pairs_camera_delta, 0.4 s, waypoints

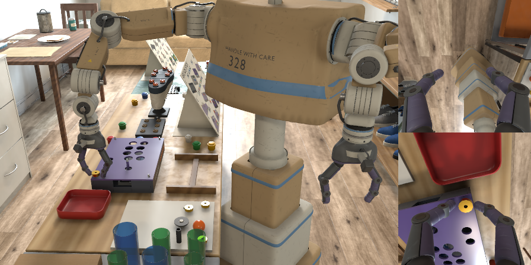R -330 128 1335, 2 90 43, -94 -12 31, 32, tips 0 -24 146, 0 25 147. L 333 145 936, 2 91 42, -100 3 -1, 78, tips 0 48 146, 0 -47 147. Base. Camera 749, -2 -90 -43

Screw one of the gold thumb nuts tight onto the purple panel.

R: position x=-1 y=-2 z=-1 rotation rx=-0.1 ry=+0.5 rz=+0.4 grip=-1 thumb thumb_x=+0 thumb_y=+2 thumb_z=+0 index index_x=+0 index_y=-2 index_z=+0 | L: position x=+0 y=+0 z=+0 grip=+1 thumb thumb_x=+0 thumb_y=+0 thumb_z=+0 index index_x=+0 index_y=-1 index_z=+0 | base forward=+0 left=+0 turn_left=+0.1
